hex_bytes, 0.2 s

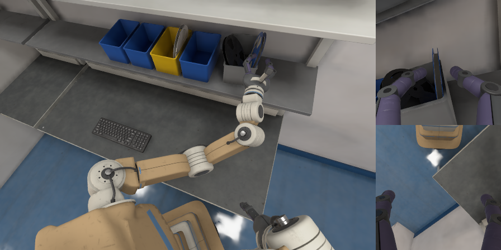R 113 526 -39, 0 100 0, -39 0 92, 126, tips 0 -74 146, 0 74 147. L 210 499 515, 31 1 95, 91 27 -30, 35, tips 0 26 146, 0 -26 147. Camera 1105, -10 88 46, 99 12 0

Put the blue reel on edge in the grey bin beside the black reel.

80080080080080080000080080080080080080080C7FE60675C82A7727AF80086F7FE800792800
